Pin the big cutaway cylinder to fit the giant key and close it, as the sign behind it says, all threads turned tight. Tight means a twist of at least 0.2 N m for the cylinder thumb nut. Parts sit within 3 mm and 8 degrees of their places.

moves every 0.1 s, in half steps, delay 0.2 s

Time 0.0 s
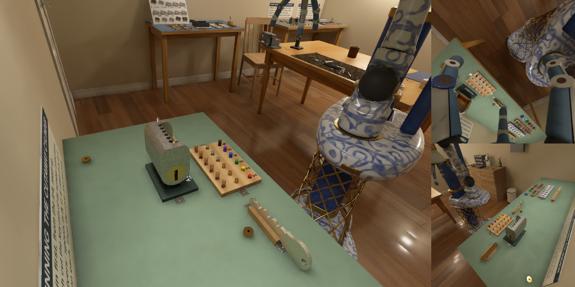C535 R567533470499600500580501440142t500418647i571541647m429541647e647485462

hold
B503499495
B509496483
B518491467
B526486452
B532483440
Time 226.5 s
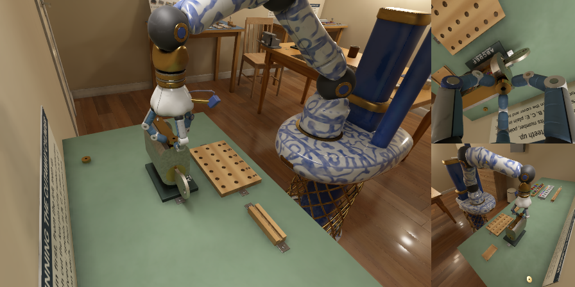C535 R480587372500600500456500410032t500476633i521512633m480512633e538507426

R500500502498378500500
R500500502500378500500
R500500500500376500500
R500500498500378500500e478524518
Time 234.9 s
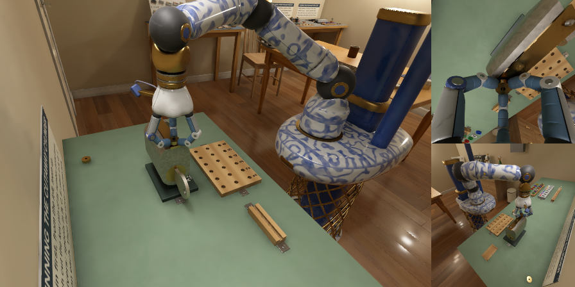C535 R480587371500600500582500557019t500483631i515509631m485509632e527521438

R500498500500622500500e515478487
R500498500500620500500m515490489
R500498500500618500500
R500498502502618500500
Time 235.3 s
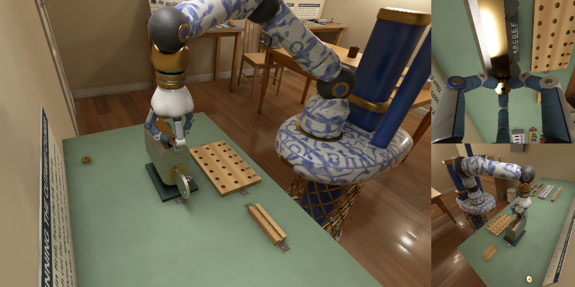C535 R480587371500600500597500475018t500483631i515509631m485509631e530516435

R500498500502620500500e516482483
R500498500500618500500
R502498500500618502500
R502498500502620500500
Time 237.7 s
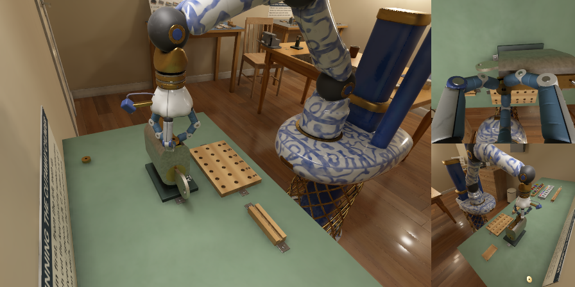C535 R480587371500600500506500600018t500484631i517501630m487513631e547503413

hold
hold
R504500501500498500500t500506496i488502494m510488492
Rt500501499i498500499m502498499
R502500500500496500500t500499500i501500500m500501500
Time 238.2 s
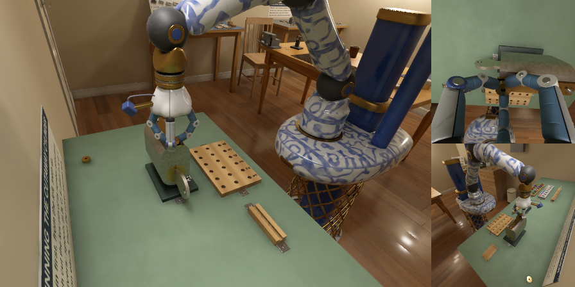C535 R480587371500600500493500600018t500484631i515503631m484511632e546504414

R502500500500496500500t500499500i500501500m499500500
R502500500500496500500t500498500i500502500m498500500
R502500500500492502500t500497500i501502500m498500500
R502494500500472502500t500493500i505507500m494502500
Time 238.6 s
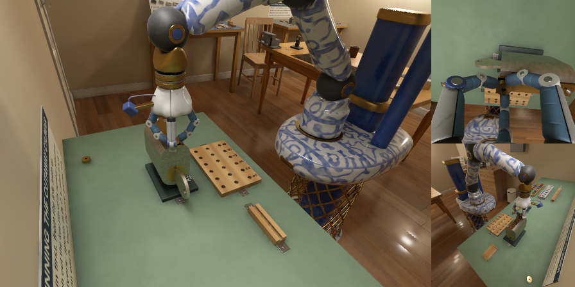C535 R480587371500600500490500600022t500482631i518503631m484513632e546504414

R500486500500450500500t500494501i506508501m494502500
R500476500500430500500i505509501m496500500
R500468502500420500500t500498501i501505501
R505466505500412500500t500496500i502503500m497501500
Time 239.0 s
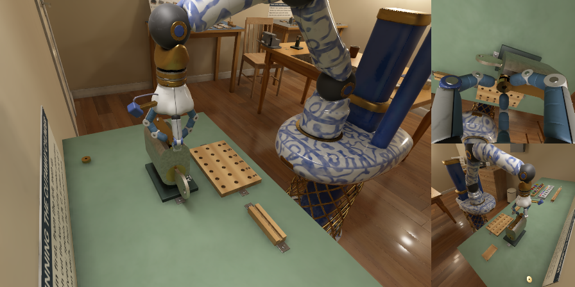C535 R480585371500600500466500594034t500476632i523510632m478514632e546503415

R513472507500410500500t500496500i501502500
R522480512500406500500
R529486516500406498500e512482533
R529492518500404498500e510484534
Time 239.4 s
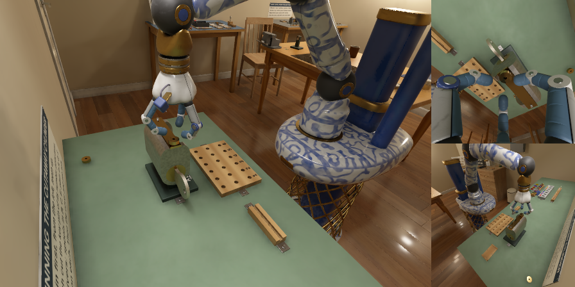C535 R482579372499600500416499555041t500472632i525514632m475514632e547501418

R524494515498408498500
R518496510500420498500
R511496506500436500500
R506498503500462500500
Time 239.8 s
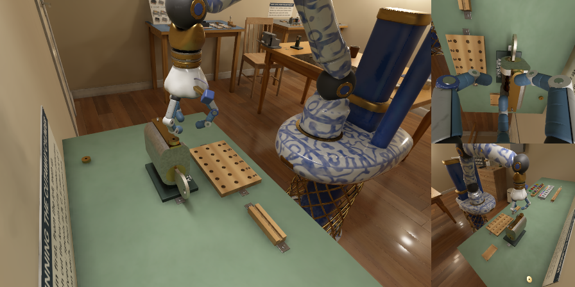C535 R488578375500600499400500490042t500471632i525515632m475515632e550498425

hold
R500500498500498498500
hold
R500500500
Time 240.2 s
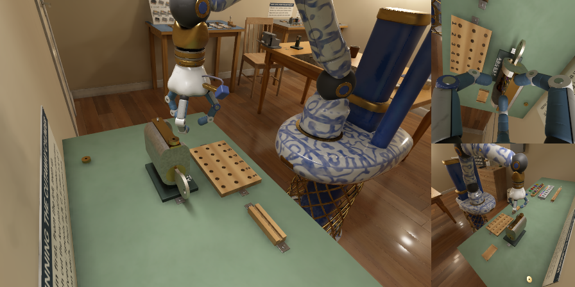C535 R489577376500600500405499468042t500471632i525515632m475515632e551497427

hold
R500490500e500492502
R500474500e500476502
R500458500e502460502
R500448500e502454500
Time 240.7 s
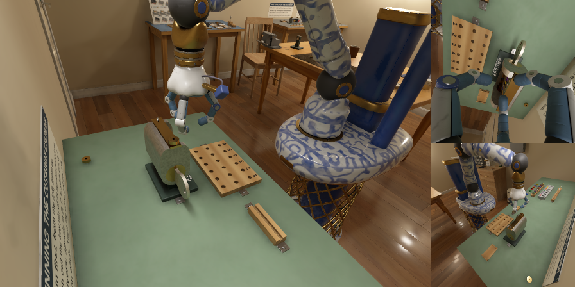C535 R489577376500600500405500467042t500471632i525515632m475515632e550497427

R500444500e504454501
R500454500e502456500
R500458500e500456500
R500458500e500456500
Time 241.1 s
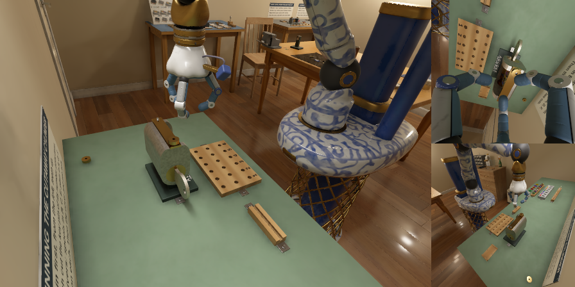C535 R489566376500600500405500467042t500471632i525515632m475515632e551488427

R500466502e500458502
R500480502e498470502
R500494500
hold
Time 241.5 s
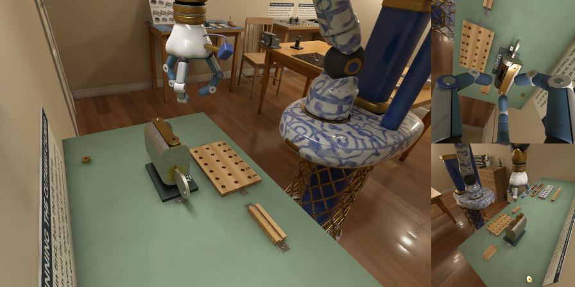C535 R489558376500600500405500467042t500471632i525515632m475515632e550479427

hold
hold
hold
B503499500
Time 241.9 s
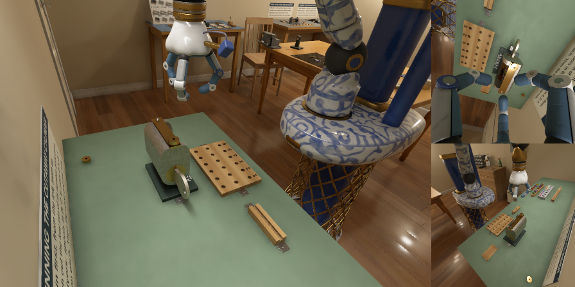C535 R489557376500600500405500467042t500471632i525515632m475515632e550477427

B511497500
B520495499
R496502499 B528493498
B534492498
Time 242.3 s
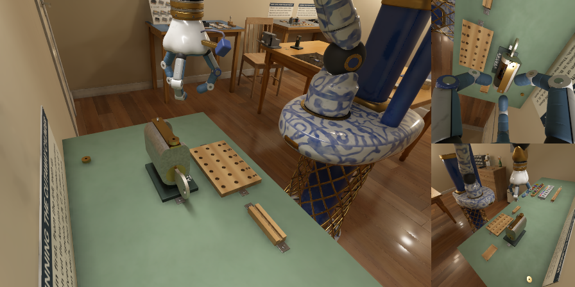C535 R485557375500600500405500467042t500471632i525515632m475515632e546477426

B537491499
B537491499
B534492499
B528493499
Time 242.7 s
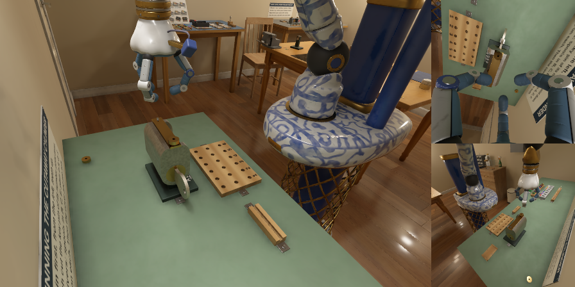C535 R471557372500600500405500468042t500471632i525515632m475515632e535477423

B520495499
B511497499
hold
hold
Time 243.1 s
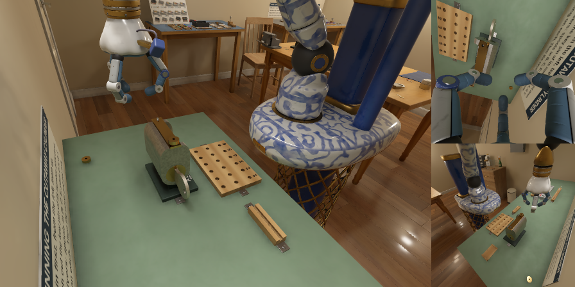C535 R460557369500600500405500468042t500471632i525515632m475515632e523477420

hold
hold
R498502502t500502500
R491510506500498502500i499499500m501499500
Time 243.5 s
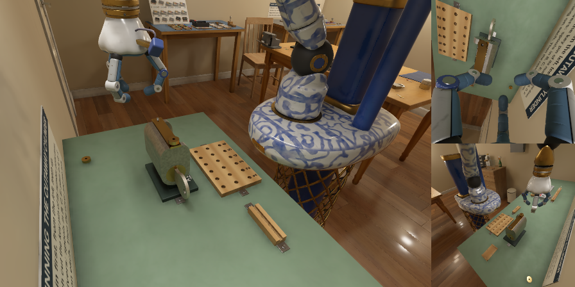C535 R460557369500600500405500468042t500471632i525515632m475515632e522477419

R477520514499496504500t500505499i495497498m505497498
R457538524497496506500t500501500i500499500m501499500
R440554535496496509500t500504499i495497498m505497498
R433568542496494509500t500499501i500500501m500500501
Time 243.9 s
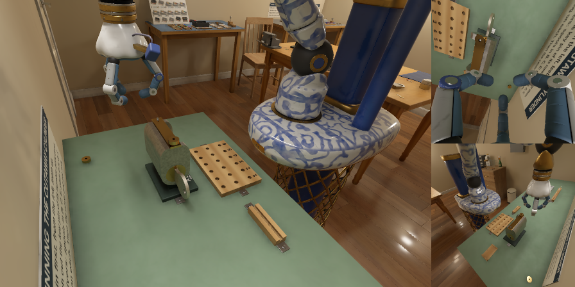C535 R457560371498600499406498466036t500475632i522513631m477513632e521478420

R433570540496494507500t500501499i497498499m503498499
R433570540499494506500t500498501i502501502m499501502
R433572540499496504500m499501501
R433576538500496502500i502501501
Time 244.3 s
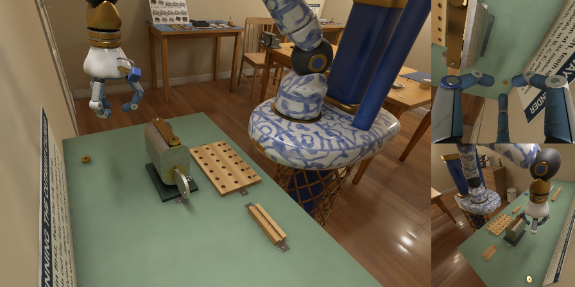C535 R443574379493600497407493463032t500475632i521512631m479512631e513484423

R436576536500494502500
R435576538500494502500
R435576540500494502500
R435576538500494502500
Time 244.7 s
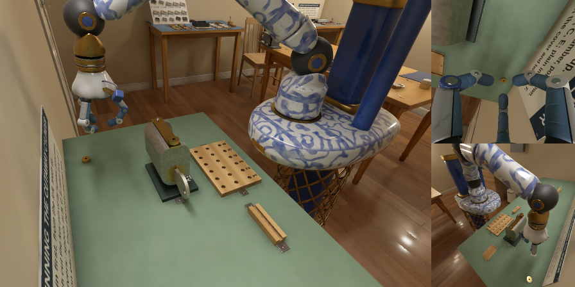C535 R429590387493600497409492459036t500474633i523513633m478513633e502496425

R436576536500494502500
R440570535500496502500
R445564532500496502500
R459548522500496502500
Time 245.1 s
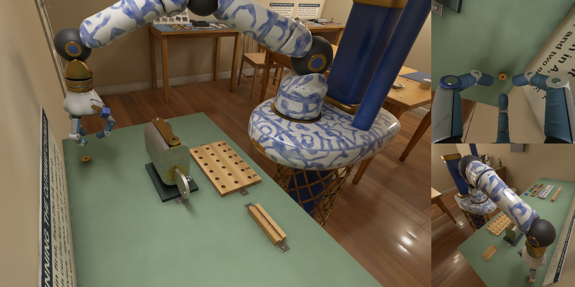C535 R416606396493600496411492456036t500474633i523513632m478513633e492513426

R473532513500496502500
R486514507
R493506505
hold
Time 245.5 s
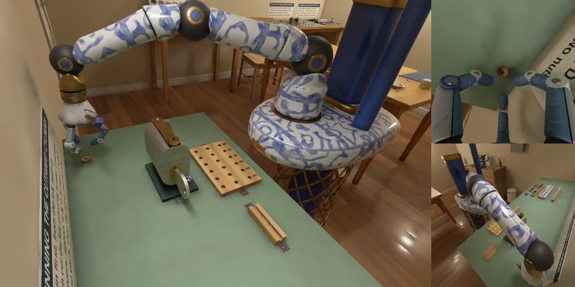C535 R408615400493600495412492453036t500474633i523513632m478513633e488529425

hold
hold
R500514500498500498500
R500530500497500495500
R498546498496500497500
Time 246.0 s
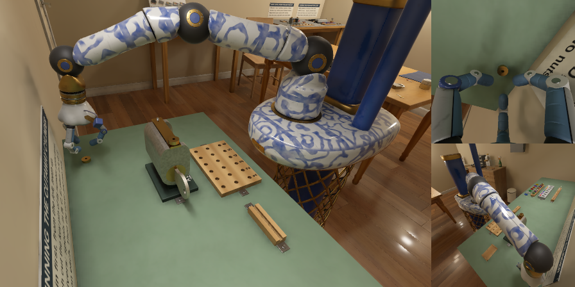C535 R407615400492600496412491453036t500474633i523513632m478513633e487530425

R498552498496500497500
R498546498
R498534498
R498518498
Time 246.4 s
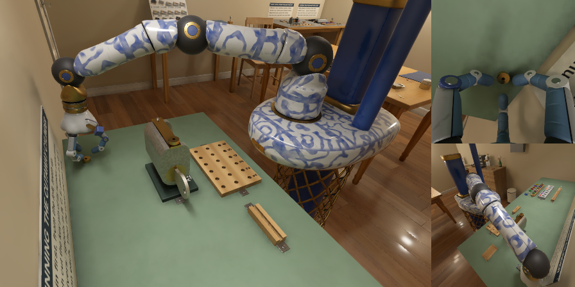C535 R407624400495600493412492453036t500474633i523513632m478513633e486539423

R498508498
R498502500
hold
hold
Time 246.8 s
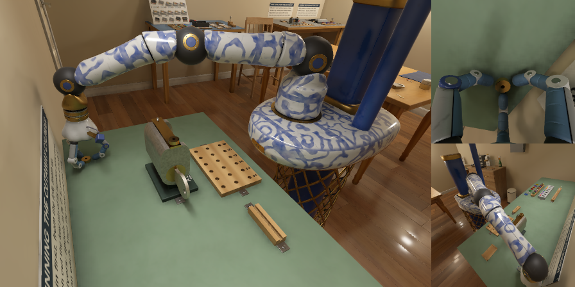C535 R407629399495600493412493453036t500474633i523513632m478513633e486544422

R504500499
Rt500504500i498499500m502498500
R504498501t500506500i496498500m504497500
Ri496498500
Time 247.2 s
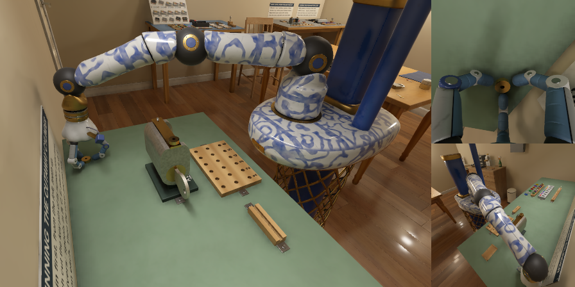C535 R407629399495600493412492453036t500474633i523513632m478513633e486543422

Rt500504500i496498500m504498500
Rt500503500i496498500m504498500
Rt500503500i496498500m504498500
Rt500501500i496498500m501500500
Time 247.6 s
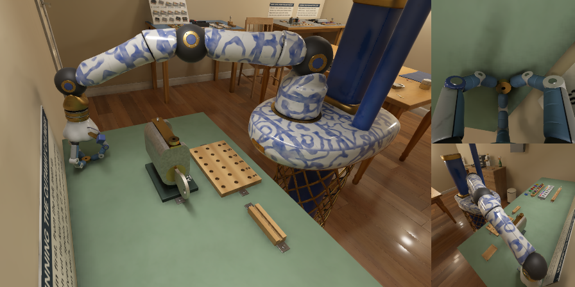C535 R408629399495600493412492453026t500480633i519511633m482510633e486542423

Rt500500499i498499499m502498499
Rt500503497i494497496m507496496
Rt500505496i493496494m509495494
R500496500i493496495m508496495
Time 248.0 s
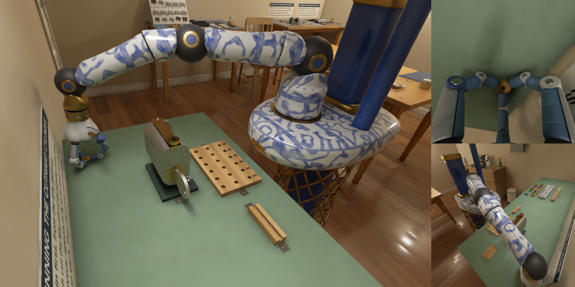C535 R408629399495600493412492453022t500481633i516509633m483509633e486542423

R500482500
R502462502500494500500t500504498i494497497
R509440504500474500500
R520428504498450500500e508438532
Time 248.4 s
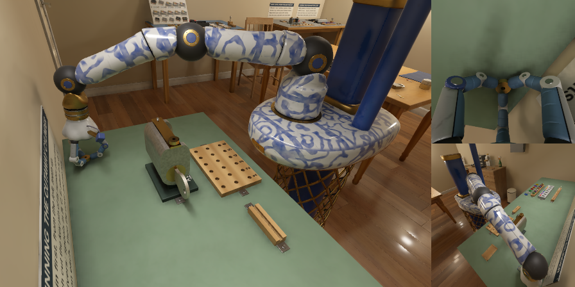C535 R408627399495600493412492453020t500482632i516509632m484509632e486541423

R540416502498426500500i493497496e512420545
R559408501500410498500t500505497i492496495m509495494e523408549
R567406499500404498500t500506496i491495494
R569406499500404498500m510494493
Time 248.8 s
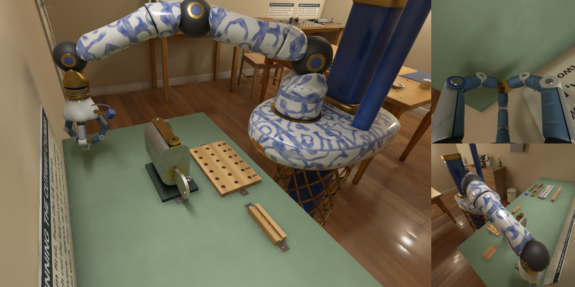C535 R414611400498600491438492422020t500482632i516509632m484509632e488527429

R569406499498404498500
R571406500498402498500
R580414499500402498500
R588428497500404498500
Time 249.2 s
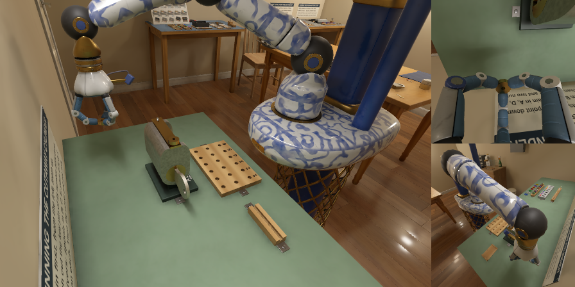C535 R428591400504600492504492400020t500482632i516508631m484509632e495508438

R599450495500404498500e548446536
R607472495501406496500
R605488494501418496500
R595498492501432496500
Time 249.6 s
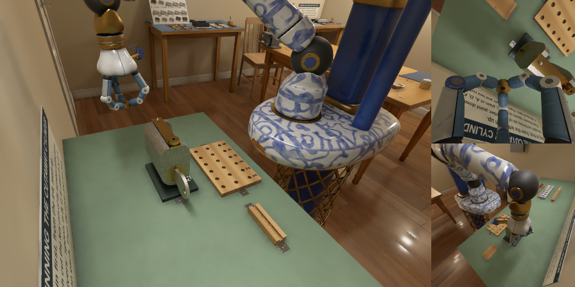C535 R447578399507600497567494426020t500482632i516508631m484509632e506494445

R566506495498460498500
R537514497
R516514499
R504508499t500504498i494497497m507496496
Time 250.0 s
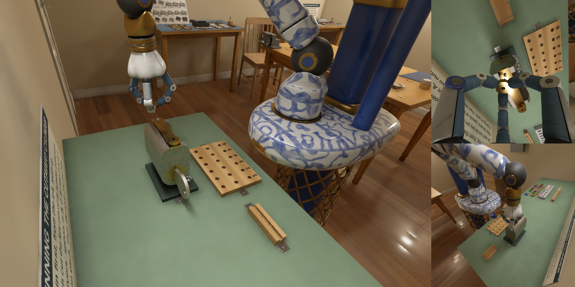C535 R464578398508600501591493458020t500482632i516508631m484509632e514487449

hold
R500500500
hold
hold
R500500500
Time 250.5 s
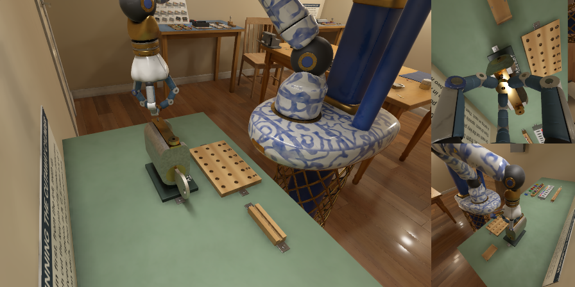C535 R466580398509600500590492458020t500482632i516508632m484509632e514487450

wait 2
R500502500
R500506500
R500508500
R500508502
R500508502
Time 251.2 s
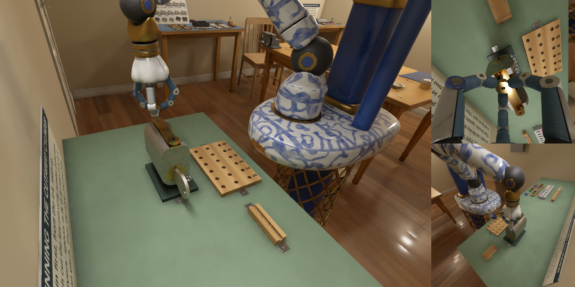C535 R466581398509600500590492458020t500482632i516508632m484509632e514487450

R500508502
R500508500
R500510500
R500508500
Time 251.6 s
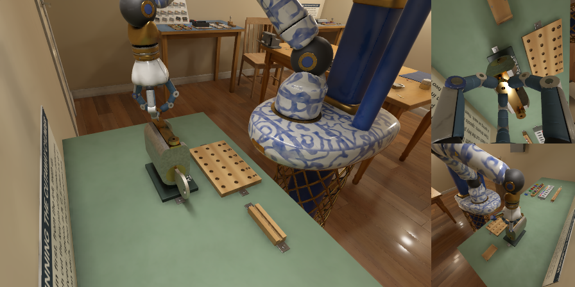C535 R465583398509600500590492458020t500482632i516508632m484509632e513488450

R500508498
R501508496
R500510498
R500508502
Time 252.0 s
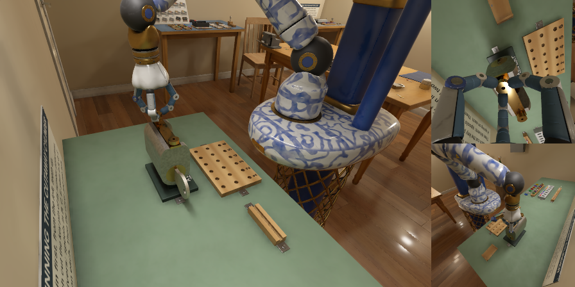C535 R465585398509600500590492458020t500482632i516508632m484509632e513488450

Ri493498496m506495495
Ri492497496m507494495
R500500500t500506497i490496494m509494493
hold
Rm509494494
Ri491496495
hold
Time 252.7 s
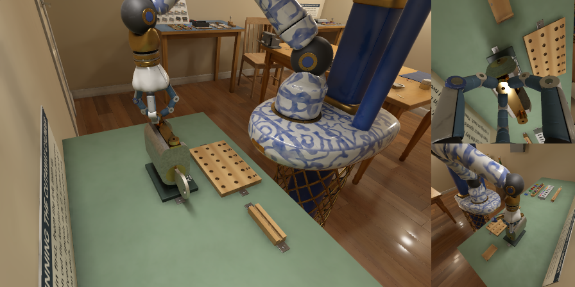C535 R466586398509600500590492458020t500482632i516508632m484508632e512489450

hold
Rt500503499i495498498m505496497
Rt500501500i499500500m501500500
Rt500499500i501500500m499500500
Rt500498500i501501500m499501500
Rt500498499i501501499m498501499
Rt500497500i502501500m498501500
Rt500496500i504503500m496502500
Rm496502501
Rt500498501
Rt500499501
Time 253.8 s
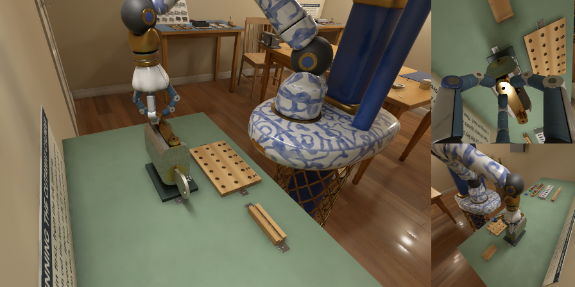C535 R466586398509600500590492458029t500477632i520511632m480511632e512489450

R500500500501500504500m500501500
R502500500500500512500m500501500
R502500498499500516500t500506500i496498500m505498500
hold
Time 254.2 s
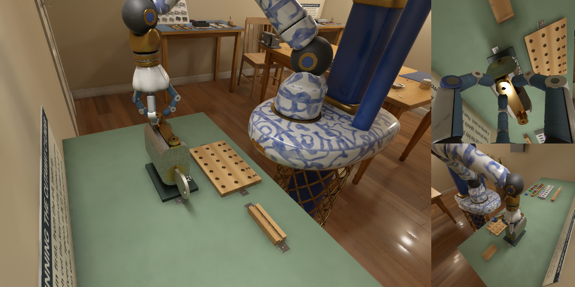C535 R465586398505600501591496458033t500475633i522512632m479512633e514487450

hold
Rt500498500i496498501m504497500
Ri496498500m504497500
Ri496498500m504497500
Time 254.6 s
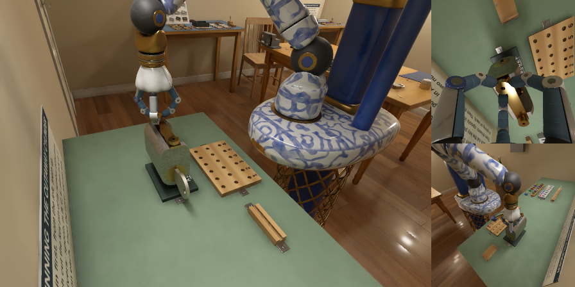C535 R465586398501600500591500458024t500480633i518510632m483510633e515486449

Rt500503498i497498497m503499497
Rt500507497i493496495m507497495
Rt500509495i489495492m510495492
Rt500507496i490495493
hold
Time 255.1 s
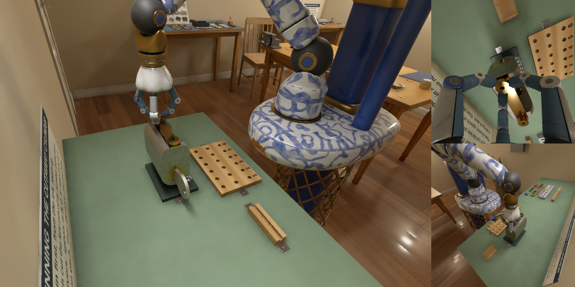C535 R466586397501600500591500458021t500480632i516509632m485508632e515486449

Rt500506497
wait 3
R500500500500548500500
R500500500500598500500
R500498500502622500500
R500498500502622500500
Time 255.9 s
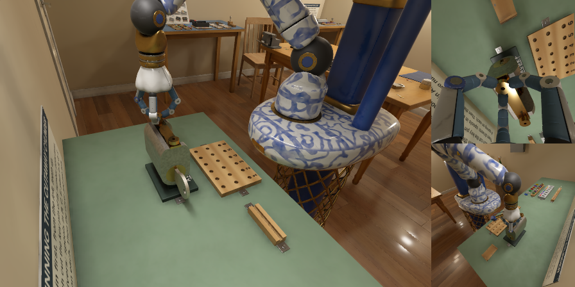C535 R465586398501600500585499447020t500481631i516508632m485508632e516485448

R500500500500622500500
R500498500500624502500e514484470
R500498500502622500500i490497494
R500500500500620500500
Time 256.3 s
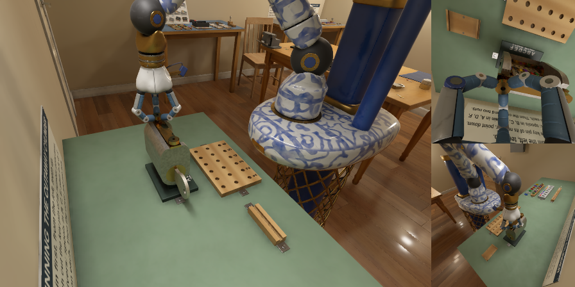C535 R465586398501600500501500400019t500481631i516508631m486509631e520479439

R500500500500622500500
R502498500500624500500
R500500500502622500500
R500500500502622500500
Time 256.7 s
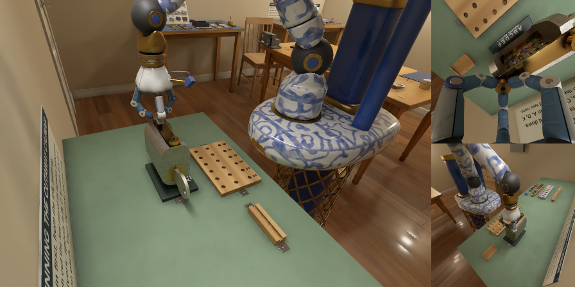C535 R465586398500600499431500427020t500481631i516508631m485509632e522477433

R502498500502622500500e511494478
R502500500500622500500
R502500500500622500500
R502500500502622500500
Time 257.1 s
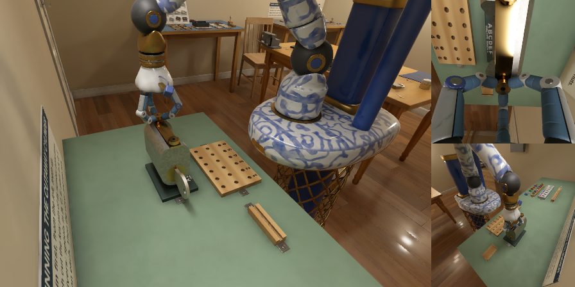C535 R465586398500600500402500518020t500481631i516509631m485509632e525475426

R502500500502622500500
R502500500502622500500
R502500498502622500500i489497494m509494494
R502500498502624500500t500504498i492498496m507496496
